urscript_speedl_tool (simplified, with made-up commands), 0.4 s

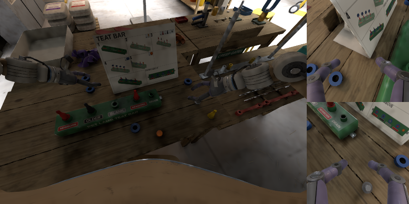R 187 435 332, -60 75 28, 42 0 91, 41, tips 0 -29 146, 0 29 146. L -301 413 398, 45 72 53, 76 0 -65, 73, tips 0 45 146, 0 -45 147. Base. Head 0 57. Camera 542, 0 84 54, 100 0 0

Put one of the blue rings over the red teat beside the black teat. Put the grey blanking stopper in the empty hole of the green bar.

right: speedl(in_tool([-0.107, 0.046, -0.065, -0.19, 0.06, 0.19]), a=5)
right: rq_move(170)
right: set_thumb([0.000, 0.000, 0.000])
right: set_index([0.000, 0.000, 0.000])
left: speedl(in_tool([-0.047, -0.198, 0.011, 0.47, -0.02, -0.48]), a=5)
left: rq_move(107)
left: set_thumb([0.000, 0.000, 0.000])
left: set_index([0.000, 0.000, 0.000])
set_base([0.000, 0.000, 0.000])
set_head([0.00, 0.00])
